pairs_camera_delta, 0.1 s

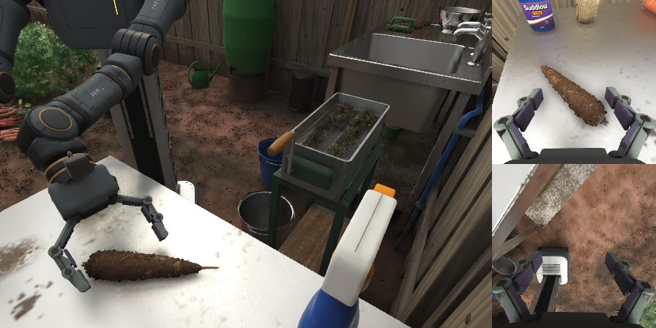R -579 117 515, -1 80 60, -99 9 -14, 106. L -166 140 404, 57 81 -10, -70 42 -58, 105. Camera 1280, 1 -80 -60

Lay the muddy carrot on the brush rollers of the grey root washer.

R: position x=+0 y=+0 z=+0 rotation rx=-0.1 ry=+0.0 rz=+0.0 | L: position x=+0 y=+0 z=+0 grip=-39
